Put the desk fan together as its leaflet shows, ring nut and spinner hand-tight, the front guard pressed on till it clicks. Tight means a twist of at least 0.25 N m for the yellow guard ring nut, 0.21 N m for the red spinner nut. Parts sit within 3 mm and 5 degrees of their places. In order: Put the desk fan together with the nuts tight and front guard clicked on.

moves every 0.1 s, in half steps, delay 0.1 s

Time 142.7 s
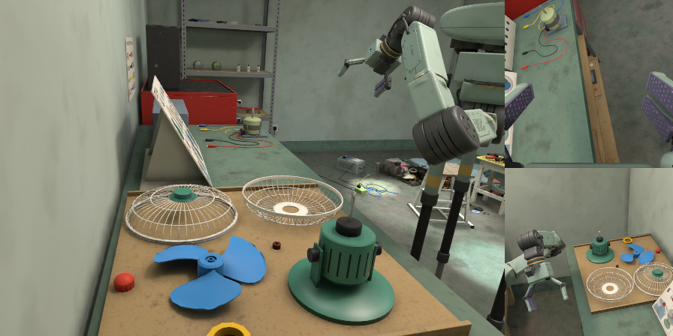C519 R582523532469568566593536506120e595537420

hold
B504501498
B514504493
B528508486
B541512480
B551515475
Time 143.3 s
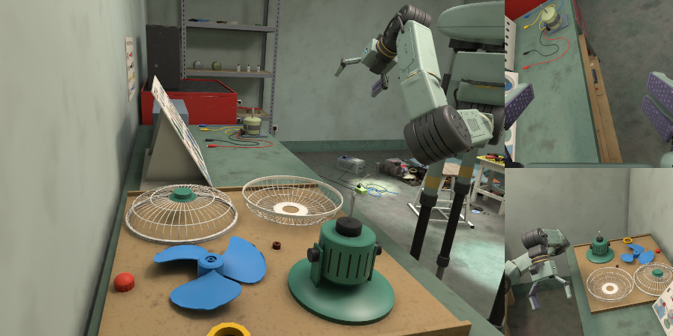C519 R577523529471568567593536503120e589537418

B557516472
B558516472
B556515473
B550514475
B539511480
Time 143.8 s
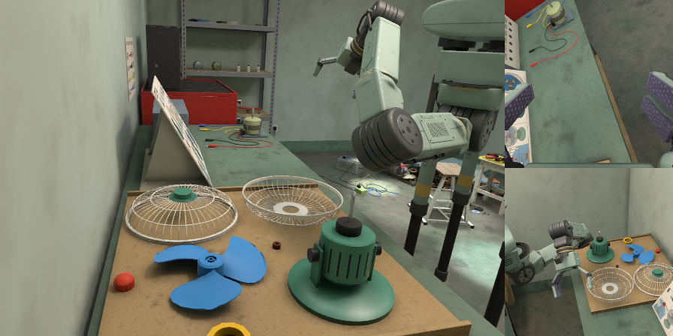C519 R559523516478568570593536494120e560537405

B528508485
B514504493
hold
hold
hold
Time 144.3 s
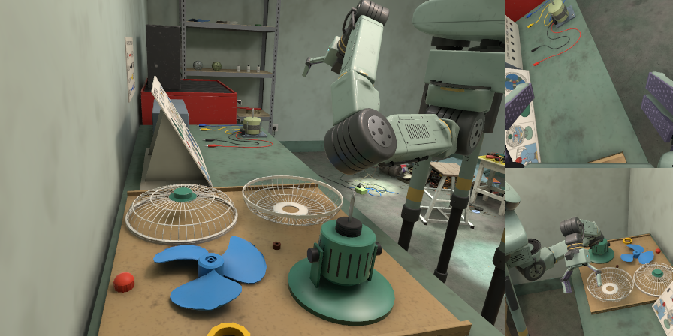C519 R552523513481568571593536490120e547537400

hold
hold
hold
R498508490493494493460
R498520476483488487460
R497534460471478477460
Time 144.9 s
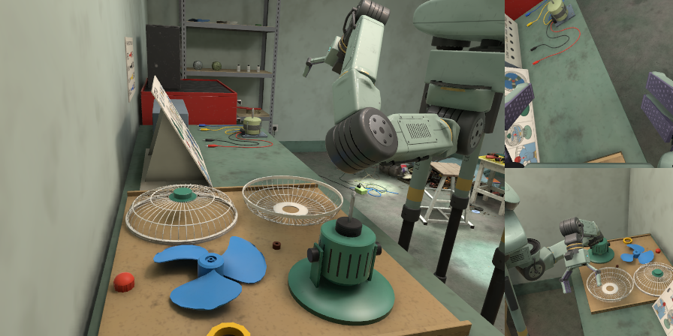C519 R552524512481570569594534491120e548536400

R494546446462468470460
R491554439456460470460
R492556436452458472460
R492556436451456477460
R492558434450454481460e516432511
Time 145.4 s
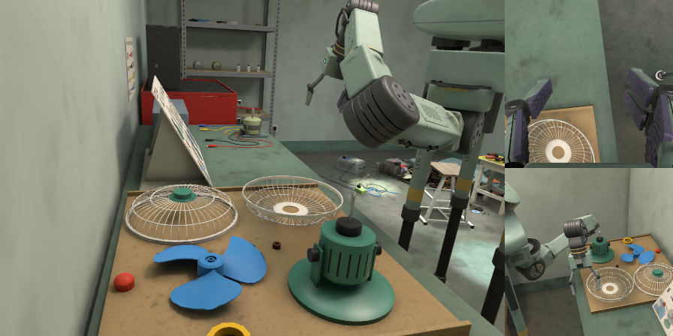C519 R551536498486593535599510513081e553521397

R492560434448452485460
R490560437450452491461
R490562437447452498500
R493560440449454501500
R494558446454458504500
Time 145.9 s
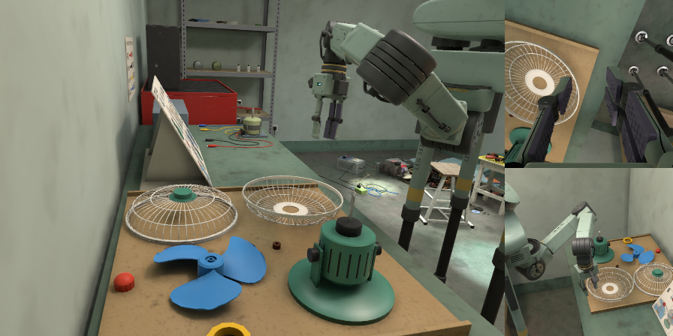C519 R548553480493598483585515551036e557503401

R496552454458466506500
R496536470472480505500
R499520484490492502500
R501510492498498500500
hold
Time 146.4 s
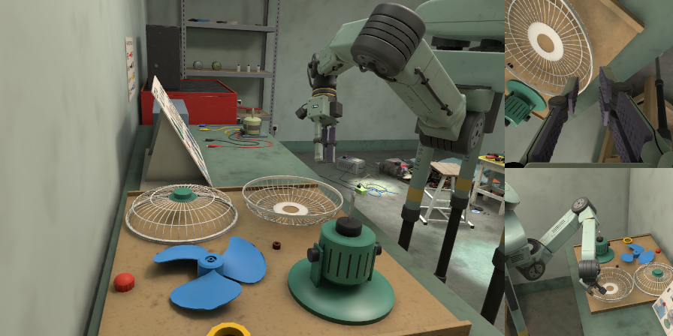C519 R547565470499588453569535564024e555495410

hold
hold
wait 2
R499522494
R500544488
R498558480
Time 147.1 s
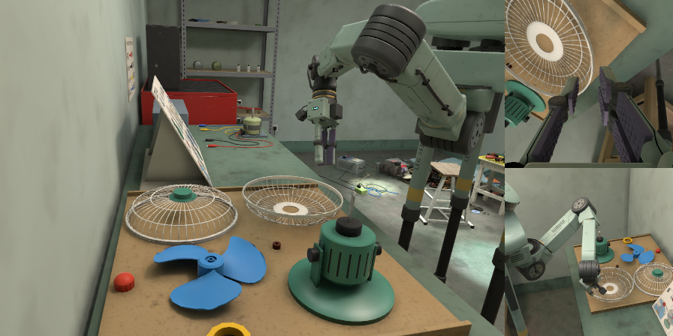C519 R547567469499588453569535564024e555496409

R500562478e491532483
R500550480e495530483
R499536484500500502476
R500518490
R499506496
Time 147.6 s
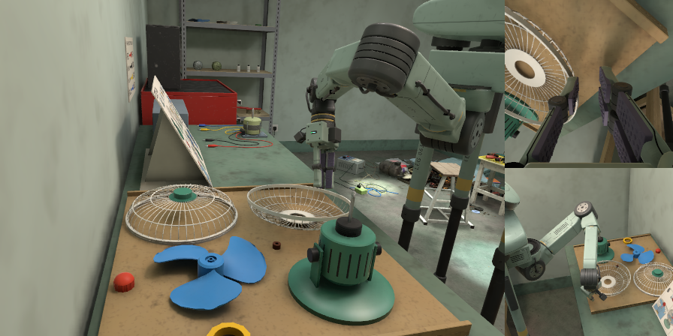C519 R547581464499588453568535564023e553503406

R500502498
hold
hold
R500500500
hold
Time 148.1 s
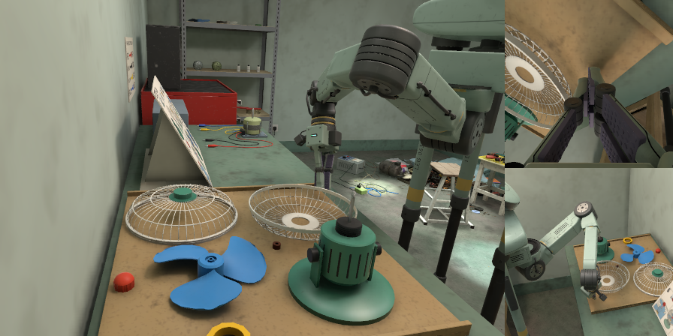C519 R547582463498588453568535564000e554503405

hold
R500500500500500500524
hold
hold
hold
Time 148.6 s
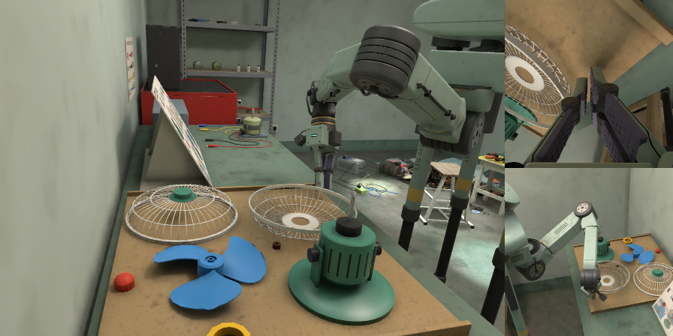C519 R547582463498588453568535564007e554503405

hold
hold
R501492504
R500478510
R499464518
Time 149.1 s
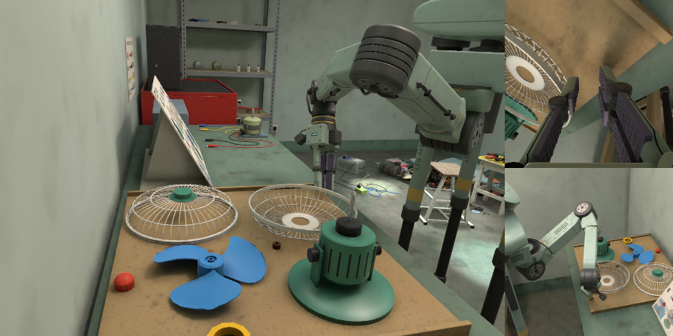C519 R547580464499588453568535564024e554503406

R500452524
R500452524
R500462520
R501478514
R501490506
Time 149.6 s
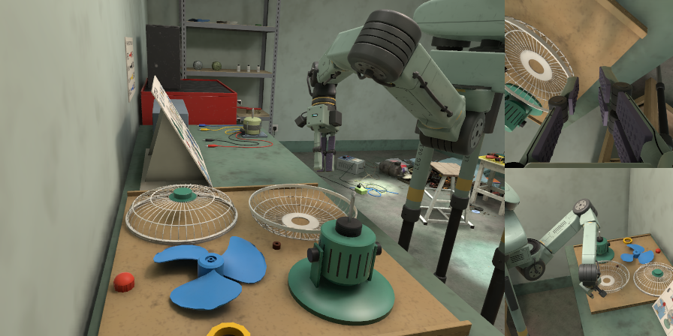C519 R547569470498588453568535564024e554497410

hold
hold
hold
R499506482500494500500
R499512460500488500500
R498524435500480500500
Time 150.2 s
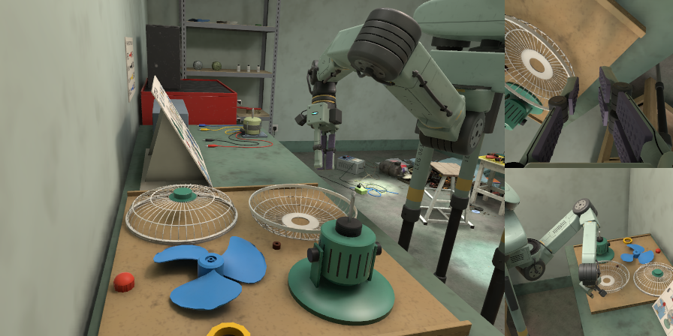C519 R547569469499588453567535565024e555497409

R499534427500476500500
R501544441500482500500
R503548459500492500500
R502536477500498500500
R501518492500500500476
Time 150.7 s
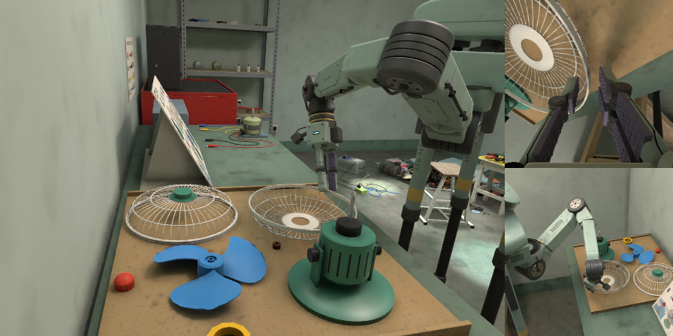C519 R547579453507588454556535575024e563502396

R502506498
R500504498
hold
R500502498
hold
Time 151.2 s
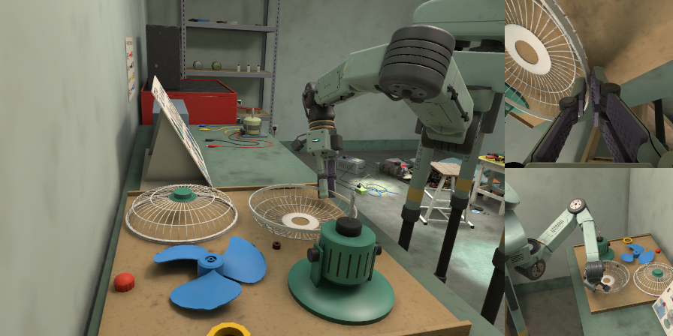C519 R547582452507588454556535575004e563503395

hold
hold
R501480506500502500500
R504454509502508500500
R508422511502516500500e523476494
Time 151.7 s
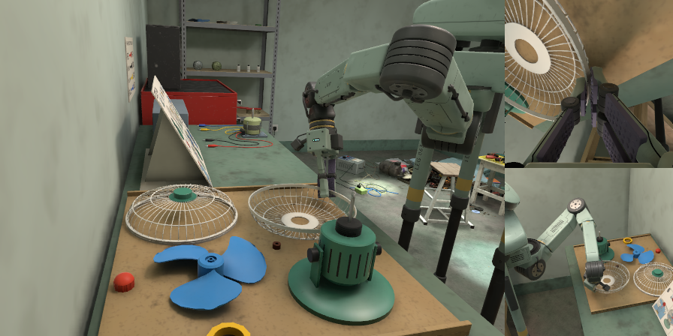C519 R547580452507589454557534575003e563503395

R511398506504524499500e536474487
R515384481502530500500e559480467
R519384452502532500500e578498449
R523392418502532500500e607512431
R525404394500532500500e650504431
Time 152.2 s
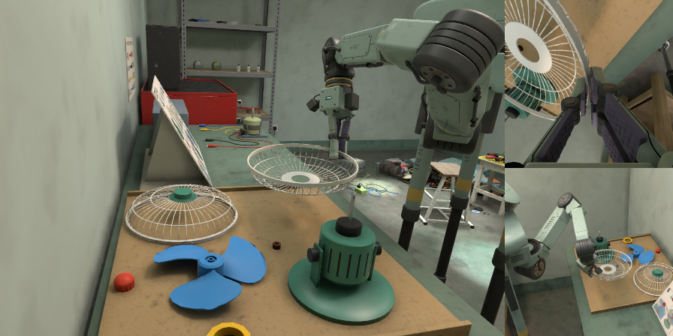C519 R551553449496591458573531561003e577499387

R529416373498532500500e688504441
R532430364496532501500e697520457
R533444358496532503500e695538476
R533454349496532503500e700538503
R536466345494532503500e699530532
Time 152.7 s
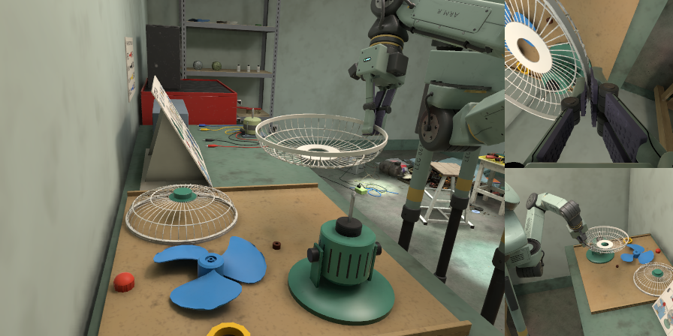C519 R559532416483591463588531536003e624505373

R535478349493530503500e675518555
R529496362493528505500e639520558
R524516380495526505500e605524550
R517540415494520503500e568538528
R511560451494514503500e543554510
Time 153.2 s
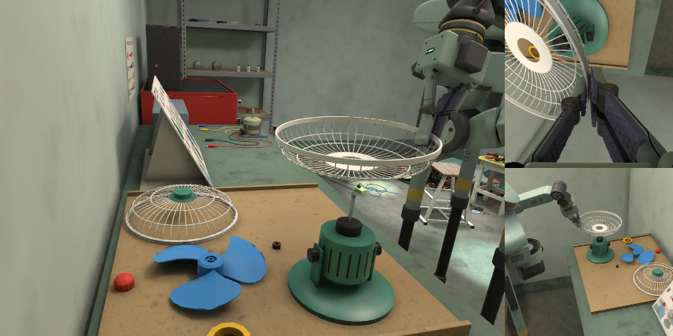C519 R567529379471590467594534509003e666512384

R504576479496508503500
R501580494
R500558502
R500532502
R500514500
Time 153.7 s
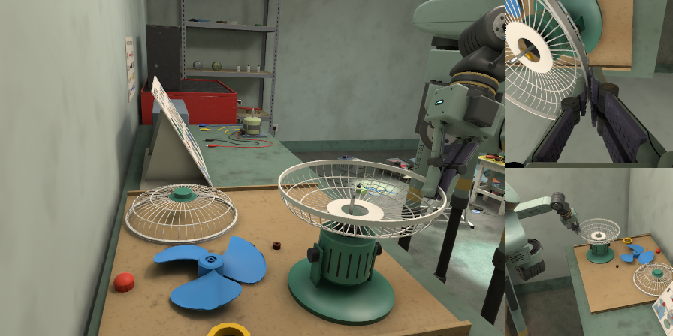C519 R569547372468589467594535501003e673525386

R500504500
hold
hold
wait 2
R500506500498500509500
R500512500496500513500
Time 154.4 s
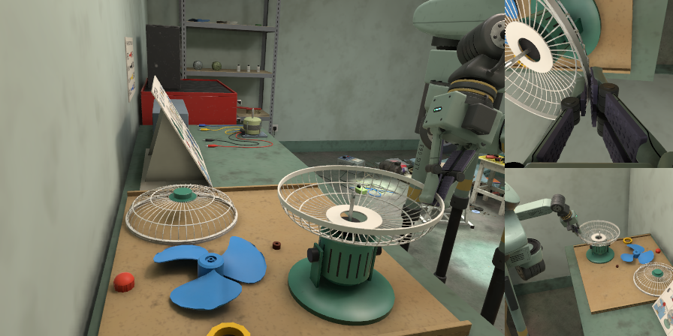C519 R569549372468589467594534502003e673526386

R500510500496500513500
R498508500496500511500
R498508500
R500510500
R500508500
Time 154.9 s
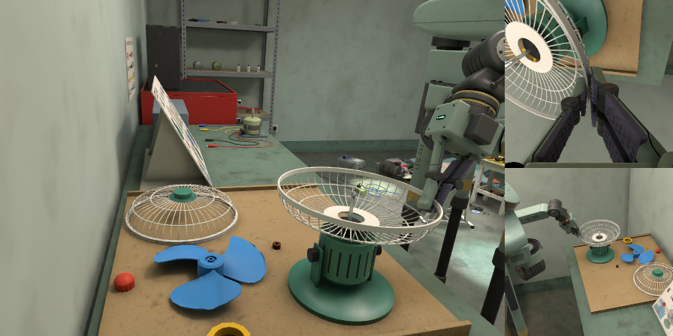C519 R568552372460584464590543500003e677533388

R500506500
R500504500
R498502498
hold
R498500498
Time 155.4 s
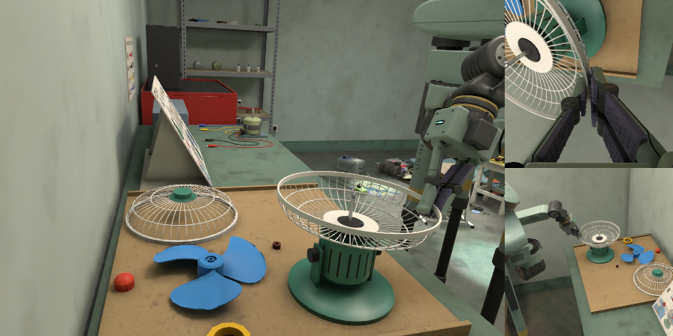C519 R568553372460584464590543500003e677534388

R498500500502500500500
R500502500504500497500
R500504500503500495500
R500508498
R500508500502500500500
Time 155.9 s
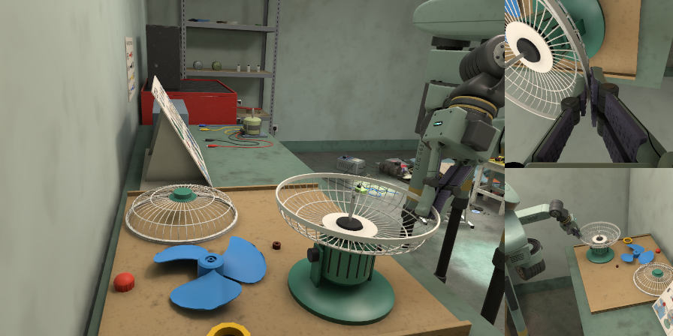C519 R568554372462586466592540501003e676532387

R500506500
hold
hold
hold
R500500500500500500518
hold
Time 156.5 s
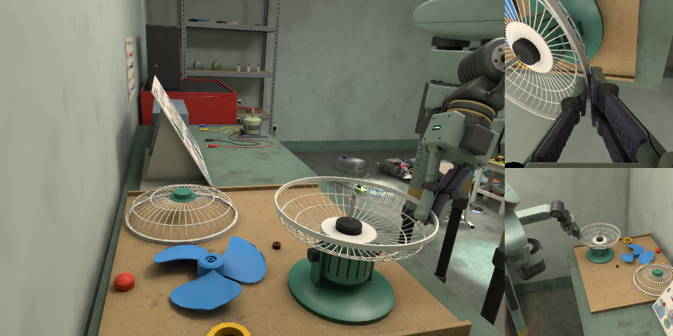C519 R568556372463587467592540501003e675533387

hold
hold
hold
hold
R505492505
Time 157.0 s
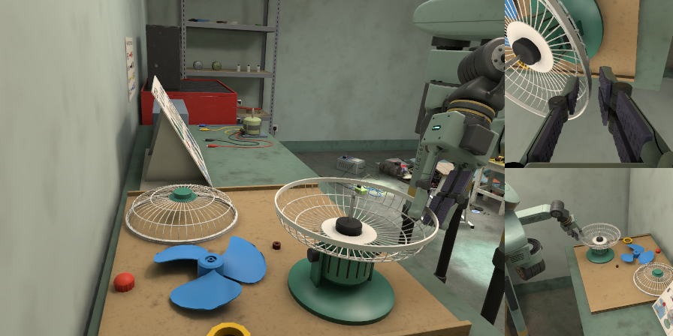C519 R568556372463587467592540501024e675533387

R510476510
R513458514500500498500
R511442516502498498500
R494438509505496495540
R465442498507496493540
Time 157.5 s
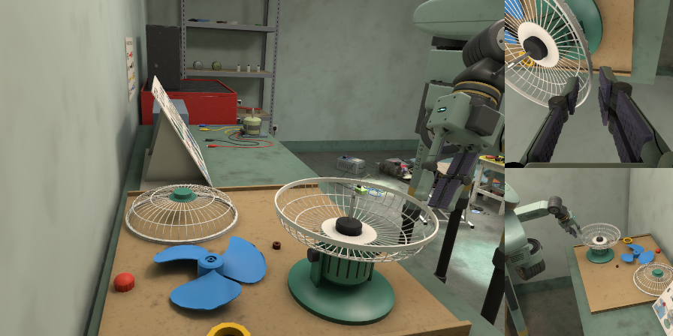C519 R570547375464587467592539502024e676528388

R432454484508496490540
R405462471508494490539
R391472463508492490500
R384482458508490488500
R384496456508492488500
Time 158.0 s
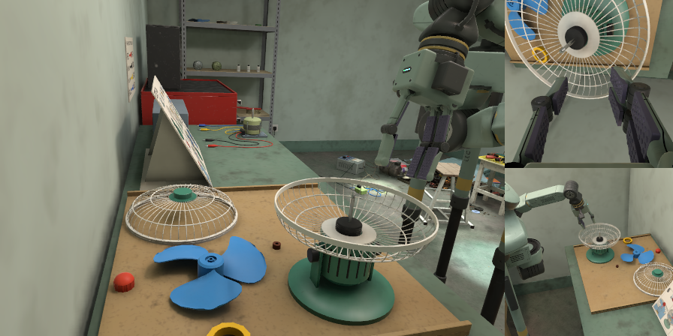C519 R551535370474592472595530510055e652509378

R384504455508492490500
R388514454508492490500
R387522452506492489500
R392532453506492489500
R396544452506492489500
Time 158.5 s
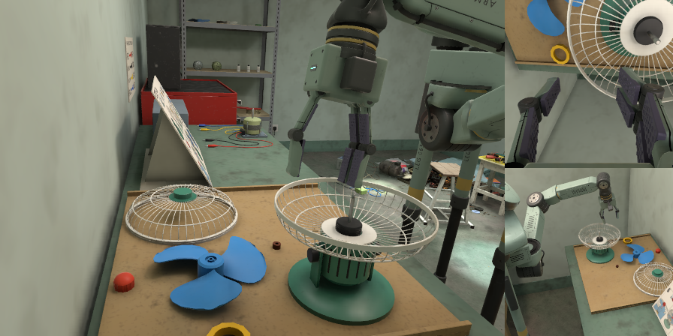C519 R520536357487597480597517520069e614503374

R406560452504492491500
R414578455504490489500
R438592463504490489500
R462604470504492489500
R481608475503494493500
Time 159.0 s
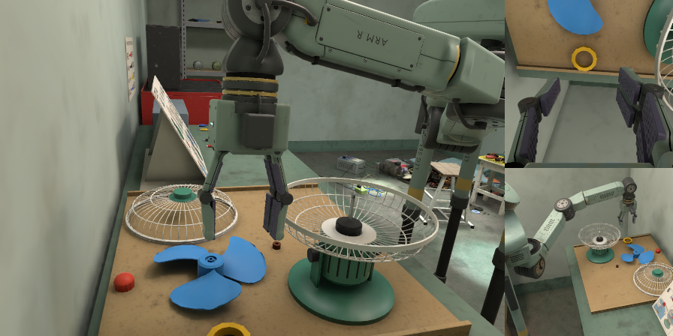C519 R496553346500599487596504529069e581512379

R495600483
R504576489
R503548495500500500500
R502520498
R500508498
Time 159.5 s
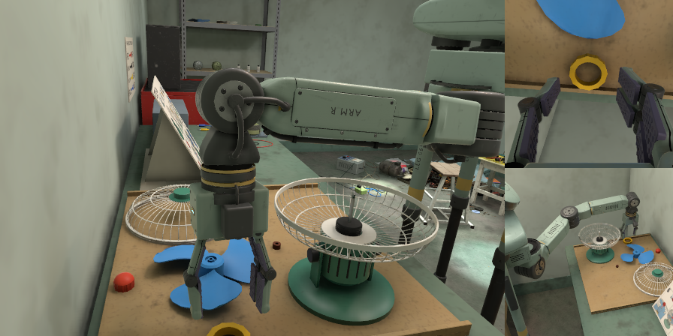C519 R494575342504599489595500532069e577523378

hold
hold
hold
R503522495
R504544491
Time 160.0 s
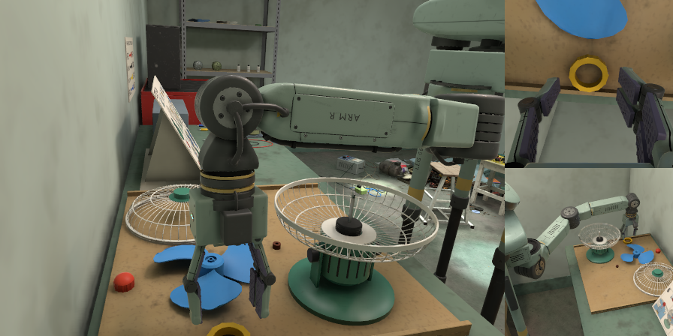C519 R494577341503599489595500531069e577524378

R502550491
R501540496500500500474
R500522498
hold
R500502500
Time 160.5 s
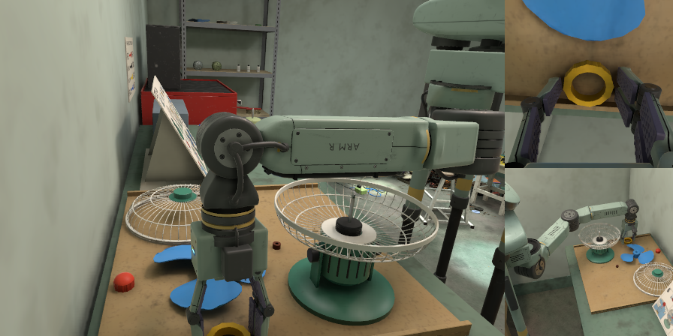C519 R495587340504599489595500532061e578529376

hold
hold
R500484500
R498460502500498500500
R497426507500488502500
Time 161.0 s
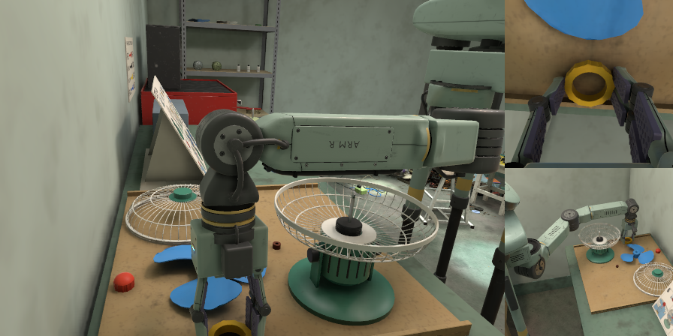C519 R495584340504599489595500532055e578528377

R498404511500472502500
R505388513503446504500
R514386520505422505500
R529390527505412505500
R543400535504412501500
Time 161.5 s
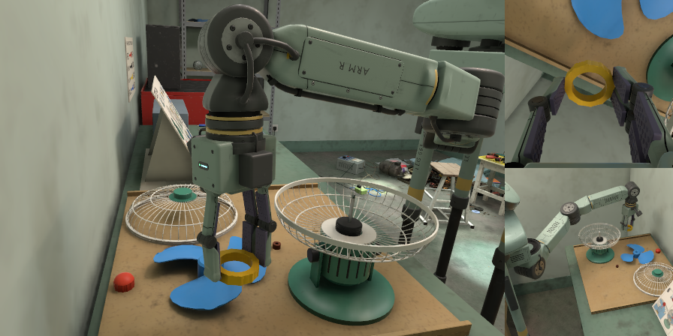C519 R496557344504600493570502571055e576516380

R561412544504410501500
R577428551504410499500
R588448555506412497500
R595464560506412497500
R599482561505412495500
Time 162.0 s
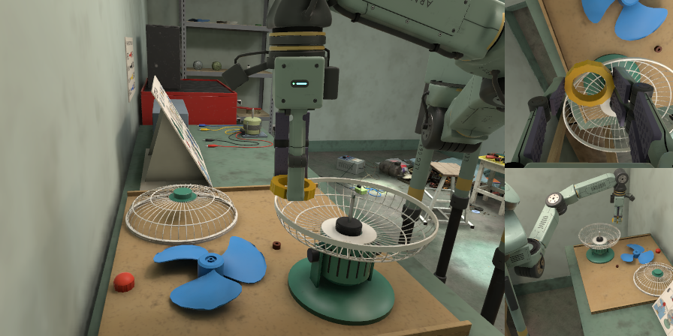C519 R515537357506600500494500600055e593503378

R598494559505414495500
R584508549505424493500
R568522538505438493500
R541540523505456495500e546512494
R518554511504472497500e523542480
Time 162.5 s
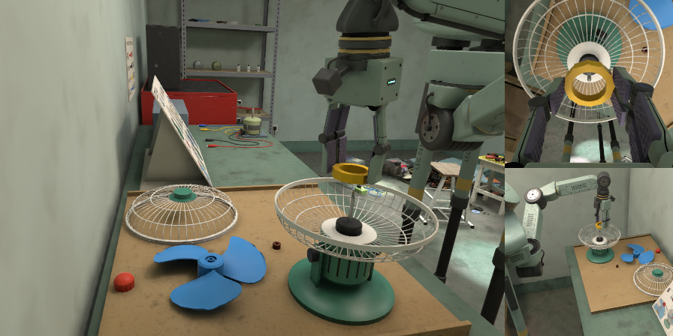C519 R537538370508599507432500573055e619496378

R504566501502486498500e510550476
R502570500
R500552500
R500528500
R500510502
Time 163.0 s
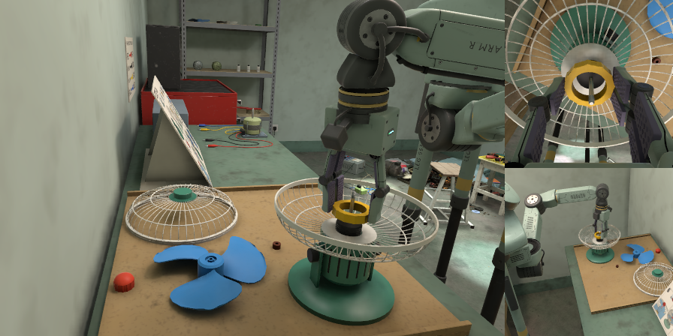C519 R538554371508599509425500566055e622505373

hold
hold
hold
R498504500
R498508502
R498508502
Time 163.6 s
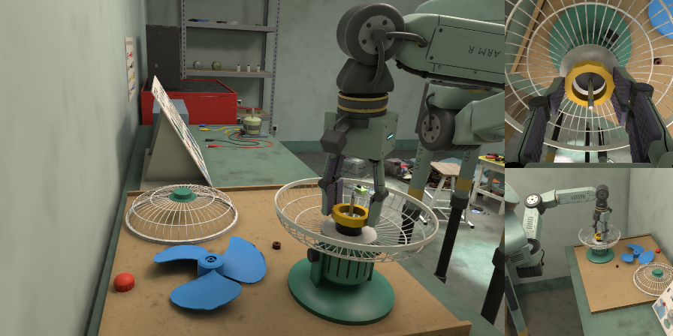C519 R538555371508599509425500567055e623506373

R500506500
R500508500
R500510500
R500508500
R500504500500506500500
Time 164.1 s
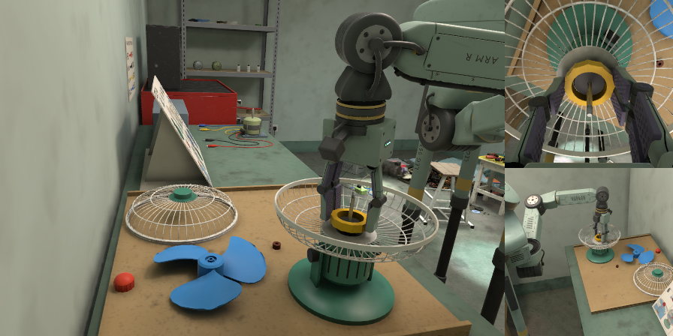C519 R538557372508599509425500567055e623507372

R500502500500532500500
R500502500500562500500
R498502500500574500500
R498502500500578500500
R500502500500578500500
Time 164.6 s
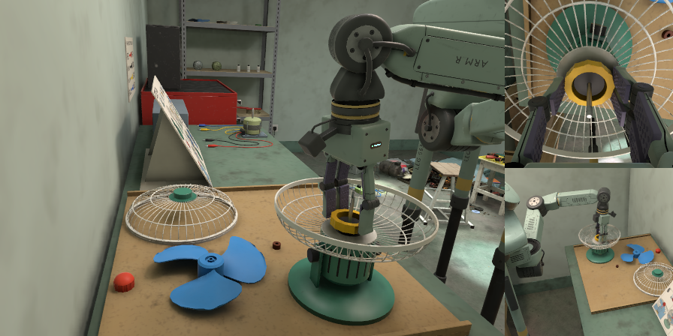C519 R538558372511599504462500593055e621510371

R500502500500576502500
R500502500500576502500
R500502500500576500500e503490504
R500502500500576500500e509482506
R500502500500578500500
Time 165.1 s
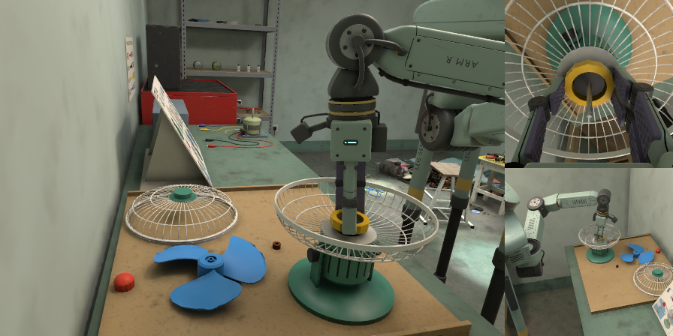C519 R538558372511599496533500594055e620512371

R500502500500578500500
R500502500500578500500
R500502500498576500500e516504499
R500502500500578502500e521490504
R500502500500578500500
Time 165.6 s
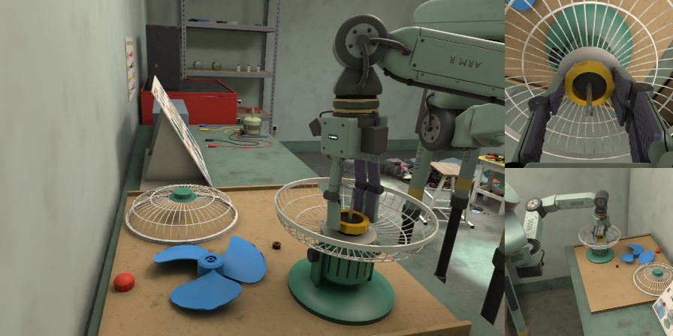C519 R538558372505599490588500548055e623513370

R500502500498574500500
R500500500498546502500
hold
R500500500500502502500
hold
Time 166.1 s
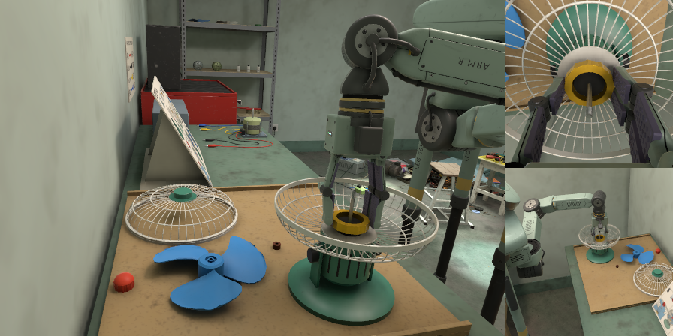C519 R538558372501599488600500508055e626514370

hold
R500500500500500502514
hold
hold
hold
R500500500500498500500
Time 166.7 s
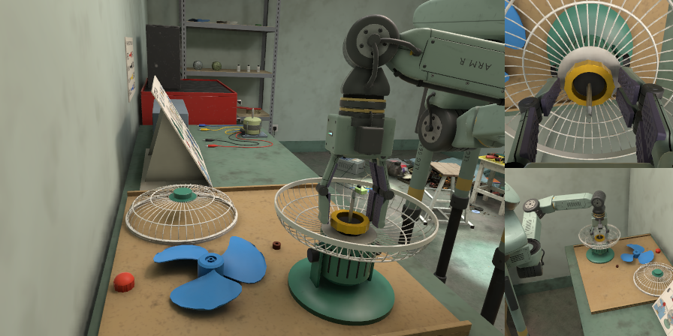C519 R538558372500599488600501507069e627514370

R500500500500486502500
R500500500501470504500
R500500500503446506500
R500500498505422507500
R500500498506408509500
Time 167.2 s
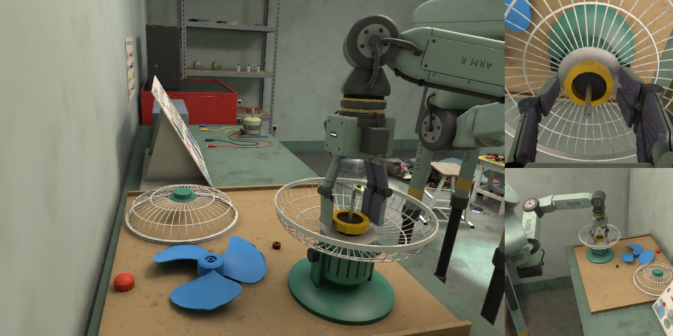C519 R538558372500600490593504538069e627513371

R502500500506400509500
R502500500505396507500
R502500498507396505500
R500500498507396505500
R500500500505396505500e502498502
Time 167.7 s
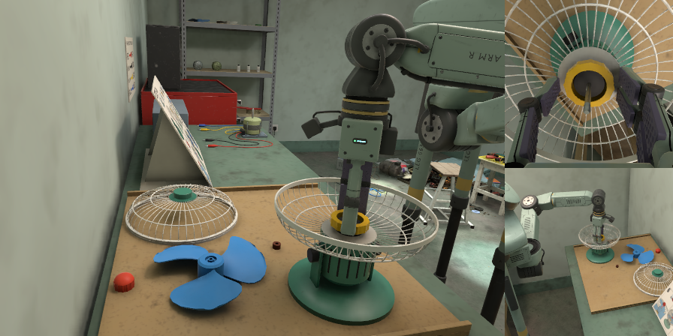C519 R539558372500600496523504597069e628508373

R500500500505398503500
R500502498506404501500e501492504
R500500498504400501500e500504498
R502500500500396500500e502500500
R500500500500398500500e500500500
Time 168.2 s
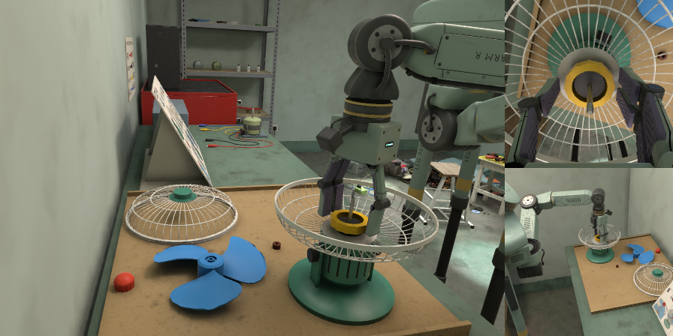C519 R538558372500600500434500575069e628507373

R500500502500396500500e500500500
R500500500500398500500e500498500
R500500500500396500500e498504498
R500500500500396500500
R500500500500396500500e498504498
